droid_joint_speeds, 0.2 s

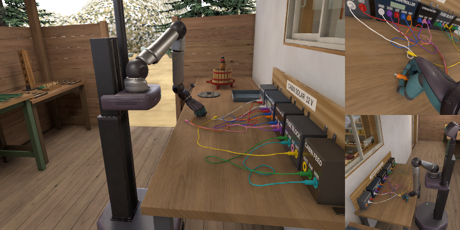R joints -51 57 10 117 77 -47 19, 370 289 796, 21 27 -94, 80 -60 1, 4, tips 18 32 106, 18 59 108, 7 43 74, -10 40 66, -21 39 59. Torso joints 726. Base. Camera 443 -1206 1309, -16 93 -32, 99 16 -5

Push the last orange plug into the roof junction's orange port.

[0.00, -0.02, 0.00, 0.00, 0.01, 0.00, -0.02, 1.00, 0.007, 0.051, -0.024, 0.008, -0.048, -0.028, 0.000, 0.000, -0.016, 0.000, 0.000, -0.016, 0.002, 0.000, -0.011, 0.000, 0.000, 0.000, 0.00]
